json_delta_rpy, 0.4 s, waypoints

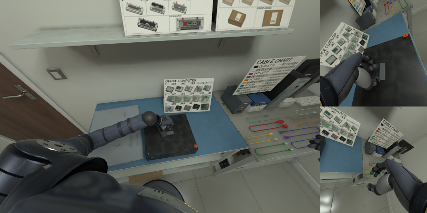R 411 -410 432, 0 0 -100, 100 0 0, 28, tips 15 26 124, 24 69 126, 6 68 125, -10 40 66, -21 39 60. L 455 115 157, -1 -1 -100, -83 55 0, 31, tips 15 -24 124, 23 -70 125, 6 -69 125, -10 -40 66, -22 -39 60. Base. Camera 122 28 788, 60 24 -76, 37 -93 0

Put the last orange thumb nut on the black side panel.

{"right": {"position": {"x": 2.8, "y": 4.3, "z": -3.0}, "rotation": {"roll": -0.5, "pitch": -0.2, "yaw": 1.5}, "thumb": {"thumb_x": -0.2, "thumb_y": 0.0, "thumb_z": 0.1}, "index": {"index_x": 0.1, "index_y": 0.7, "index_z": -0.7}, "middle": {"middle_x": 0.0, "middle_y": -0.1, "middle_z": 0.0}, "ring": {"ring_x": 0.0, "ring_y": 0.0, "ring_z": 0.1}, "little": {"little_x": 0.2, "little_y": 0.0, "little_z": 0.1}}, "left": {"position": {"x": -13.9, "y": 100.5, "z": -16.4}, "rotation": {"roll": 0.6, "pitch": -0.3, "yaw": 23.9}, "thumb": {"thumb_x": 0.1, "thumb_y": 0.2, "thumb_z": 0.0}, "index": {"index_x": 0.0, "index_y": -0.1, "index_z": 0.0}, "middle": {"middle_x": 0.0, "middle_y": -0.1, "middle_z": 0.0}, "ring": {"ring_x": 0.0, "ring_y": 0.0, "ring_z": 0.1}, "little": {"little_x": 0.2, "little_y": 0.1, "little_z": 0.5}}, "base": {"forward": 0.0, "left": 0.1, "turn_left": 0.0}}
